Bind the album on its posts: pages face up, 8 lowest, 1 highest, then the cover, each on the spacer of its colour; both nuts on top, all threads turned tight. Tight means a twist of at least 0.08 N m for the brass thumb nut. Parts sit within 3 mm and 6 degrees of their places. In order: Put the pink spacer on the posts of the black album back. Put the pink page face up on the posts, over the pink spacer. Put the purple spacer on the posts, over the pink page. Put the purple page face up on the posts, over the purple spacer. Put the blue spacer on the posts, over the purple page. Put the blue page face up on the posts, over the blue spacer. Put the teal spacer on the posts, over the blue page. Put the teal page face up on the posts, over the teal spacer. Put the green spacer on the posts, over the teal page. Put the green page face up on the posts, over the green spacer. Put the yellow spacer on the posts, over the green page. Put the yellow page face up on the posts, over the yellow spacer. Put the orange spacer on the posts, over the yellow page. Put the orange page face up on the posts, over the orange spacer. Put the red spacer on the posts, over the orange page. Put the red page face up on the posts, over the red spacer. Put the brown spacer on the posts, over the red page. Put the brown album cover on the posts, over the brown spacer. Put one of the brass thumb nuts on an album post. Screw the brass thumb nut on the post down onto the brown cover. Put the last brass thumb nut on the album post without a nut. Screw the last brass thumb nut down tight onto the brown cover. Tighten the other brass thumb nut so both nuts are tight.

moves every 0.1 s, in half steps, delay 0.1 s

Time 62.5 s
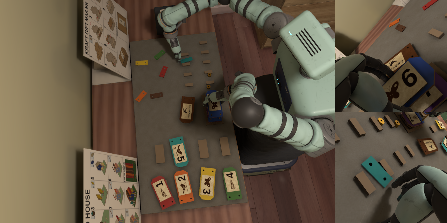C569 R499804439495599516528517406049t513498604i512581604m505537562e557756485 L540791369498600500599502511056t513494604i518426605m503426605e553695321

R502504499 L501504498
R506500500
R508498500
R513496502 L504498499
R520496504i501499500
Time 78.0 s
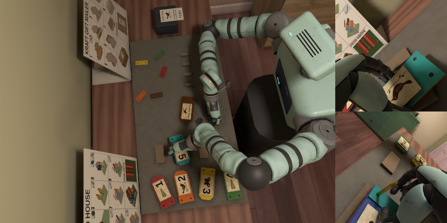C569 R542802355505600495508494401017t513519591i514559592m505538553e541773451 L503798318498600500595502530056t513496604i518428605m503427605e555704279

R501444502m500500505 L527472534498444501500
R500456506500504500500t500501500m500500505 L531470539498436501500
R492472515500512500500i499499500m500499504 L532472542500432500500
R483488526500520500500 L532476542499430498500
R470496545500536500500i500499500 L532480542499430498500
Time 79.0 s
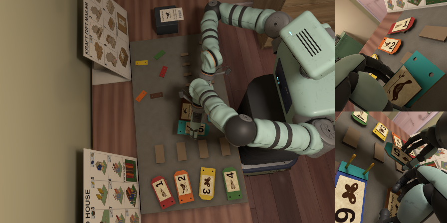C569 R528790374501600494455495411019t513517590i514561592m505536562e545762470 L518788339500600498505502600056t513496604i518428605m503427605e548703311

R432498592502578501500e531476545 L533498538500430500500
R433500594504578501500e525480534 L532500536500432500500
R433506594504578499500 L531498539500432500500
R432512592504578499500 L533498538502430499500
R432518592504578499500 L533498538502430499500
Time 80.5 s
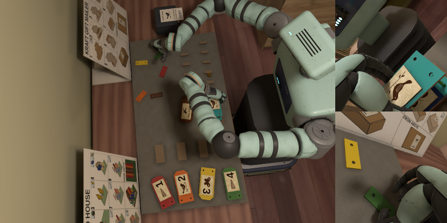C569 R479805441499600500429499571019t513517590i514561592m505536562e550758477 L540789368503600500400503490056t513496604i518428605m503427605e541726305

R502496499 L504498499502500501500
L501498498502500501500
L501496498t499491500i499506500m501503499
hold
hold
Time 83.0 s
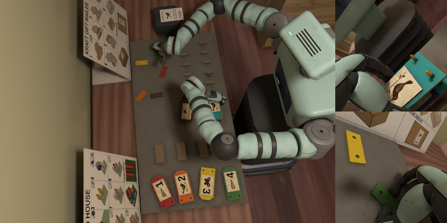C569 R479810442499600501430498572013t514521590i514557591m505536562e550761476 L541796368502600500401502488056t513496604i517428605m504427605e541730304

Rt500502500i500495500 L502520499
Rt500502500i500495500 L504514499
Rt500500499i500499499 L503508497
Rt500502498i500497498m500500498 L501504498
Rm500500497
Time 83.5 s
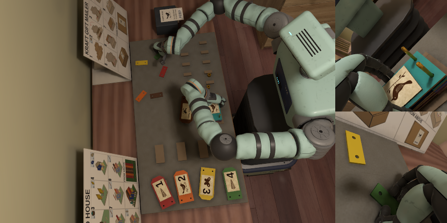C569 R478810442499600501430498572011t514521590i515554591m505536562e550761476 L541801368502600500401502488056t513496604i517428605m504427605e541733305

Rt500504499i500496499
Rm500500497
Ri501495499
Rm500500497
Lt501493500i500504500m499502500
R501492498 Lt500498500i500502500m500501500
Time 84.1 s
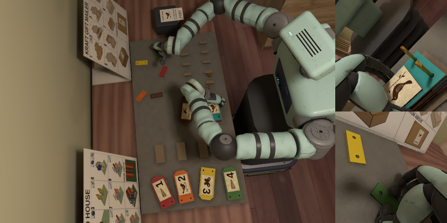C569 R479810442499600501430498572011t514522590i515555592m505536557e550761476 L541801368502600500401502488056t513496604i517428605m504427605e541733305

R501484498m500501498 Lt500501500i500499500m500499500
R501474498 Lt500501500i500499500
R505466496500498500500 Lt500502500i500498500m500498500
R512468486500490500500 L504490499t500502500i500497500m500497500
R520476475500480500500 L504480499t500505500i500493500m500494500
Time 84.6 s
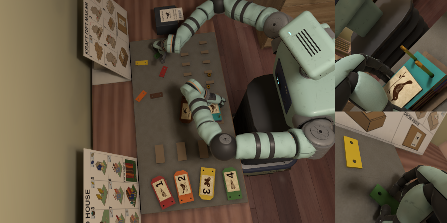C569 R479806441499600501430499571011t514522591i515555592m505537554e550759477 L541801368502600500401502488059t513498604i517426605m504426605e541733305

R531480459500468500500 L503462497t500504500
R542478445500456500500 L503444497t500502500m500496500
R552476430500444500500 L503442491
R561478419500434500500 L506450479
R563478414500430500500 L509468462
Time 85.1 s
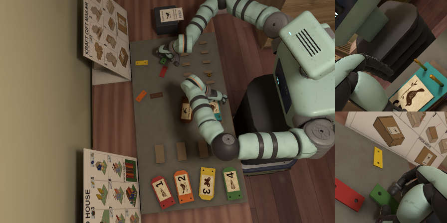C569 R488800429498600500410498543011t514523591i515555592m505537554e553757481 L541791368502600500401502488070t513502604i517419605m503420605e541727303

R563476412499430498500 L511486442
R563478414499430498500 L516496422
R565478411499430498500 L519498404
R565478411499430498500 L522498395499498498500
R565478411498428501500 L523498390
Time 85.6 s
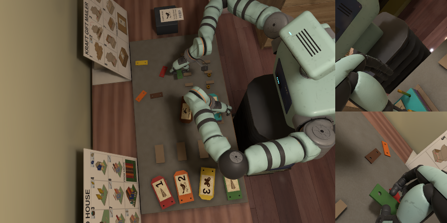C569 R505795406498600500402498478011t514523591i515555592m505537554e554757481 L544787350501600501401502488070t513502604i517419605m503419605e546722286

R565482413498428501500 L522500389
R563488414499430498500 L521504391
R563492414499430498500 L521512391
R563494414499428498500 L520520389
R563496412498428499500 L522526389498498499500
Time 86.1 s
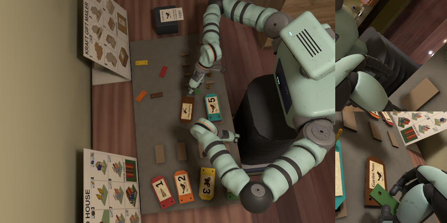C569 R522792382499600499437499422011t514523591i515555592m505537554e547760473 L549788320502600501401502487070t513502604i517419605m503419605e560720262

R563496414498430499500 L521532391
R559496421500436500500 L519534400e552500459
R552498430500444500500 L519532411e541500471
R540498446498456499500 L514526431
R531496463498468499500 L511518453
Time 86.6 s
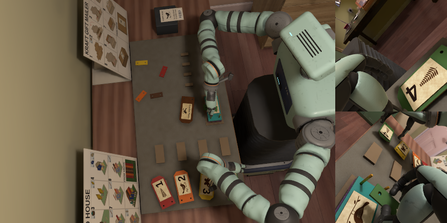C569 R538792360499600499494499400011t514523591i515555592m505537554e538764455 L555797292502600501401503486070t513502604i517419605m503419605e577720248

R519498481500482500500 L506510473
R508498493500492500500 L503502489
R504496499
hold
hold
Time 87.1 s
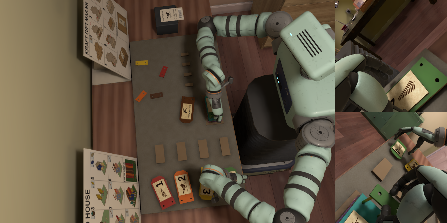C569 R542791354500600499511499401011t514523591i515555592m505537554e536764449 L556800285503600501401503486070t513502604i517419605m503419605e580720246

L502498501
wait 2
R501498504 L501496504
L502496506
R501498504
hold
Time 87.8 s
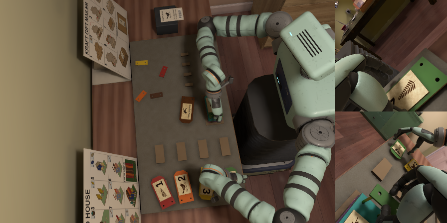C569 R542792354500600499511499401011t514523591i515555592m505537554e536765449 L556800285503600500401503486070t513502604i517419605m503419605e580720246

hold
hold
R502498501499498498500 L502504501
R502500501500498494500 L502510501
R502502501500500492500 L502512499
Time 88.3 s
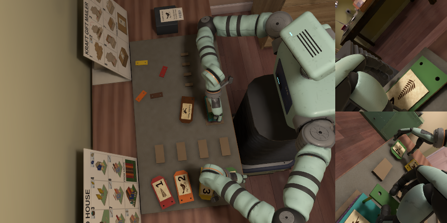C569 R542792355501600498511498401011t514523591i515555592m505537554e536765449 L556801285503600500401503486070t513502604i517419605m503419605e580721246

R502502501500500492500 L500512500501498502500
R502500501 L501512502
R503502503 L502510501
R503504503 L502504501
R502502501 L502500501
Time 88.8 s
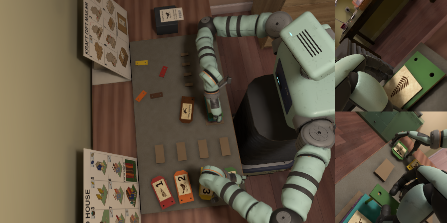C569 R542793355506600498511498401011t514523591i515555592m505537554e536766449 L556805285502600501401502485070t513502604i517419605m503419605e579723246

R502502501
R502504501 L502498501
hold
hold
hold
R501500502 Lt500494500i500506500m500505500
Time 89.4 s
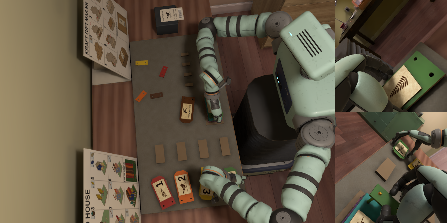C569 R542794355506600499511498401011t514523591i515555592m505537554e537767449 L556806285502600501401502485070t513502604i517419605m503419605e579723246

R501502502 L501496502
R501506502499498502500 Lt500494500i500505500m500505500
R502510501 Lt500494500i500505500m500505500
R503516503499500504500 Lt500494500i500505500m500505500
R503520503498500507500 Lt500499500i500501500m500502500
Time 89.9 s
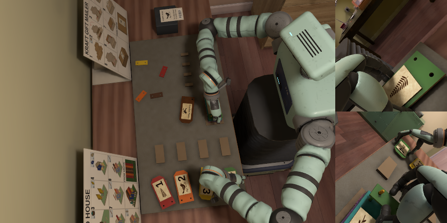C569 R542797355505600498512498401011t514523591i515555592m505537554e537768449 L556806285502600501401502485057t513496604i517426605m504426605e579723246

R502518501498500507500 Lt500495500i500502500
R502516501500500506500 Lt500490500i500505500
R502512501 Lm500502500
R502506501 Li500506500m500503500
R501502502
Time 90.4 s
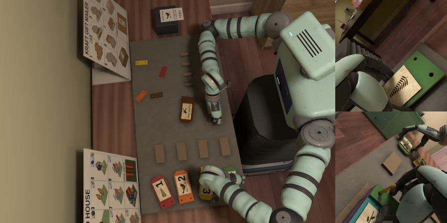C569 R542802355500600497512498401011t514523591i515555592m505537554e539772450 L556806285502600501401502485056t513495604i518426605m504426605e579723246

R501500502
Ri501494497m500500499
hold
hold
Rt500501500i500497499 L501492502
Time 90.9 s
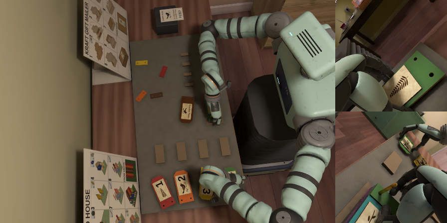C569 R542802355500600498512498401011t514522591i515554592m505537554e540772450 L556806285502600501401502485056t513495604i518426605m504426605e579723246

Rt500500499i500500501m500500501 L501484502
Rt500499500i500501500 L503476503
Rt500498500i500502500 L501470504
R501490504t500497500i500504499m500500501 L500474508
R501480504t499495501i499505500 L499480517
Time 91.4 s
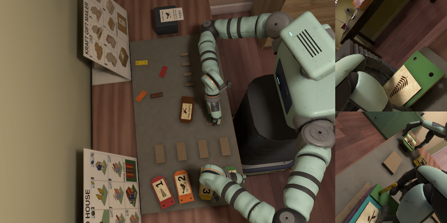C569 R542802355500600498512498401013t514521591i515556592m505537554e540772450 L556801285502600501401502485056t513495604i518426605m504426605e580721246

R501462502t499496500i499505500m500499503e491484497 L498484528
R501448502m500500505 L497484537
R501452502500502500500m500500505 L495482544
R499462504500504500500m500500504 L492482550
R491478513500512500500m500500503 L491482553500502500500
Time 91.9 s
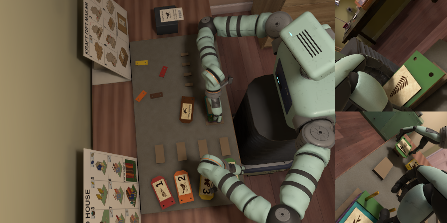C569 R542792355500600498511498401020t513517591i514561592m505537560e537766450 L554797294502600500401502486056t513495604i518426605m504426605e576720248

R479492521500524500500 L492482555e463496528
R466496533500540500500m500500501 L492482555
R453496546500552500500 L492482555
R445498552500562500500 L494482554
R439498559500570500500e522494545 L494484554
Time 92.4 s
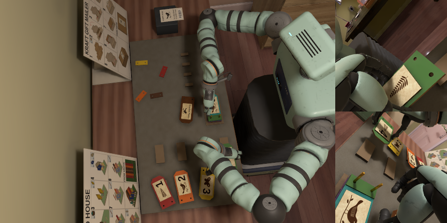C569 R532790363499600498476498403020t513517591i514561592m505537562e538763457 L551793309502600500401502487056t513495604i518426605m504426605e567720255

R435498560500572500500 L493484552
R435498560501572502500 L491484553500502500500
R435498560501574502500 L491488553
R435498560500574500500 L493490552
R435498560502574499500 L493492552
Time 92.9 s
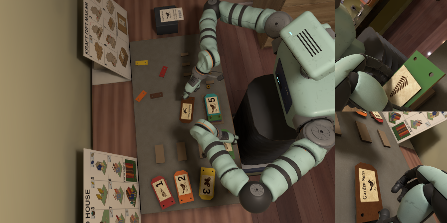C569 R514790380499600498420498440020t513517591i514561592m505537562e543759467 L549789324502600500401502487056t513495604i518426605m504426605e558720265

R435498560502574501500 L493494552t502491500
R435502560502574501500 L493496552
R435504560502572501500 L493498552
R435510560502572501500 L491498553500502500500
R433514560500574500500 L493496552
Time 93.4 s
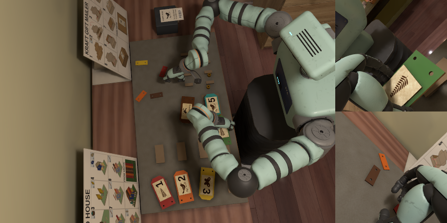C569 R495792397498600500400498506020t513517591i514561592m505537562e542754468 L546789339502600500401502488056t514495604i518426605m504426605e551722275

R434518558500574500500 L492496550
R434520558502574501500 L492498550t499491500
R434522558502574501500 L493498552
R436520557502574499500 L493498552
R436520557502572499500 L492498550
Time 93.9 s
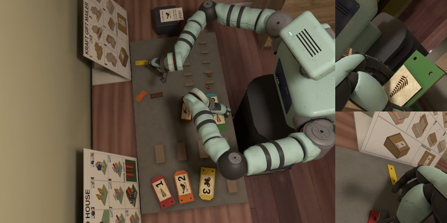C569 R476798413499600500428499570020t513517591i514561592m505537562e537753460 L543789353503600499401503488056t513495604i518426605m504426605e545724288

R436520557501570502500 L492498550
R441520552501566502500 L493496546
R449516545502560499500 L496496541502502501500
R463510535502546499500 L497498532
R476506524501532502500 L498498521
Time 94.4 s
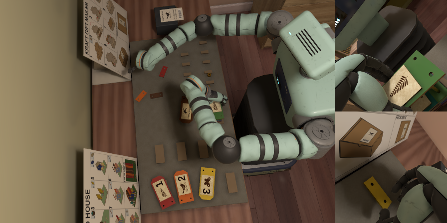C569 R459804428501600501482499598020t513517591i514561592m505537562e531753442 L541789366503600500401503489056t513495604i518426605m504426605e542726301

R489502512501518502500 L501496510500500500500
R499498504501508502500 L503496503
hold
L502498499
R506498498
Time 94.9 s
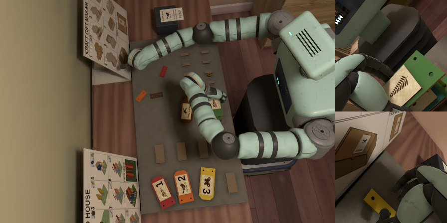C569 R456805431500600501495499600020t513517591i514561592m505537562e529752431 L540789369503600500401503489056t513495604i518426605m504426605e541727305

hold
hold
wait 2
R508494498
R510494497 L503496497
R510494497
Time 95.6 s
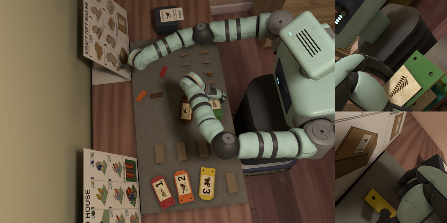C569 R456805431500600501494499600020t513517591i514561592m505537562e529752431 L540789369503600500401503489056t513495604i518426605m504426605e541727305

hold
hold
hold
R506502500 L503504497502500501500
R506508500 L503510497505500503500
R506512500 L502508499
